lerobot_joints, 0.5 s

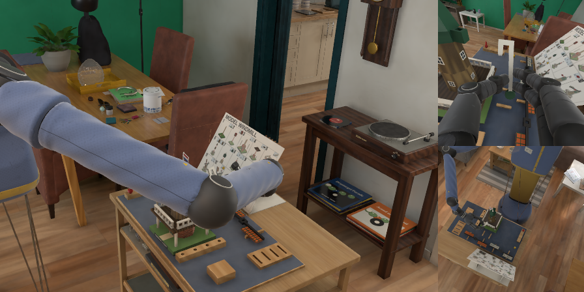R joints 59 54 -80 87 -40 38 118, 786 -202 206, 1 89 -45, 99 5 13, 3, tips 0 -14 175, 15 11 178, -15 12 178. Torso joints 924. Base. Camera -174 -1420 1126, 55 71 -44, 80 -60 4
{"j1.pos": 59.5, "j2.pos": 54.2, "j3.pos": -79.9, "j4.pos": 86.5, "j5.pos": -39.7, "j6.pos": 38.0, "j7.pos": 118.4, "grip.pos": 2, "thumb_x.pos": 0.0, "thumb_y.pos": -14.1, "thumb_z.pos": 175.4, "index_x.pos": 15.2, "index_y.pos": 10.7, "index_z.pos": 177.7, "middle_x.pos": -15.2, "middle_y.pos": 12.0, "middle_z.pos": 177.7, "t1.pos": 923.7, "forward.pos": 0.0, "left.pos": 0.0, "turn_left.pos": 0.0}

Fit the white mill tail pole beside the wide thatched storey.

{"j1.pos": 42.6, "j2.pos": 55.8, "j3.pos": -70.9, "j4.pos": 89.5, "j5.pos": -17.1, "j6.pos": 51.6, "j7.pos": 122.3, "grip.pos": 0, "thumb_x.pos": 0.0, "thumb_y.pos": -3.8, "thumb_z.pos": 171.2, "index_x.pos": 15.2, "index_y.pos": 2.4, "index_z.pos": 174.5, "middle_x.pos": -15.2, "middle_y.pos": 3.3, "middle_z.pos": 174.5, "t1.pos": 924.3, "forward.pos": 0.0, "left.pos": 0.0, "turn_left.pos": 0.0}
